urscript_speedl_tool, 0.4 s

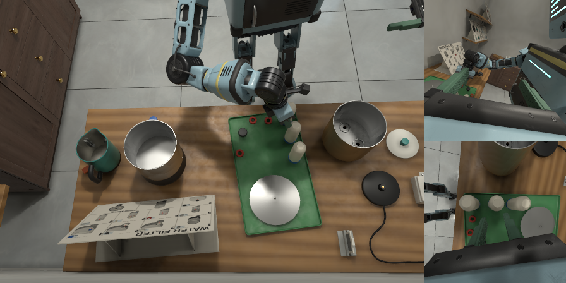R 178 972 452, 33 94 -7, 33 -19 -92, 37. L 408 678 627, -99 9 -11, -12 -13 99, 110. Base. Camera 1148, -6 93 36, 100 6 0

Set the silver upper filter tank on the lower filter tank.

speedl(in_tool([0.223, 0.092, 0.069, 0.42, -0.26, -1.58]), a=5) # right
rq_move(170) # right
speedl(in_tool([0.000, 0.000, 0.000, 0.00, 0.00, 0.00]), a=5) # left
rq_move(0) # left
set_base([0.000, 0.000, 0.000])
